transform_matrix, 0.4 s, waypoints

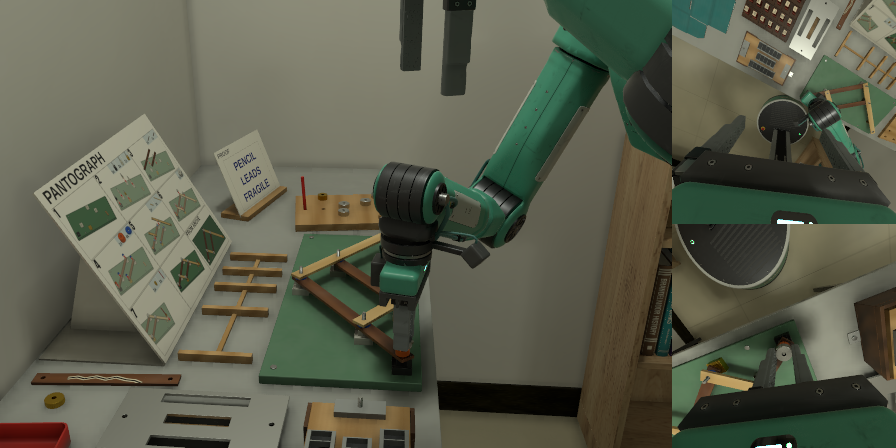R 465 -52 852, 0 0 -100, 49 87 0, 23. L 493 75 1237, 0 0 -100, 0 -100 0, 110. Base. Camera 723 698 1361, -20 -90 -40, -98 21 0
right matrix: -0.870 0.493 -0.001 0.465 0.493 0.870 -0.002 -0.052 0.000 -0.003 -1.000 0.852; gripper: 0.023
left matrix: 1.000 0.000 -0.002 0.493 0.000 -1.000 0.001 0.075 -0.002 -0.001 -1.000 1.237; gripper: 0.110
base: 0.000 0.000 0.000

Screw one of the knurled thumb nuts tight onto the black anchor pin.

right matrix: -0.291 0.957 -0.001 0.465 0.957 0.291 -0.010 -0.052 -0.009 -0.003 -1.000 0.851; gripper: 0.016
left matrix: 1.000 0.000 -0.002 0.493 0.000 -1.000 0.002 0.075 -0.002 -0.002 -1.000 1.237
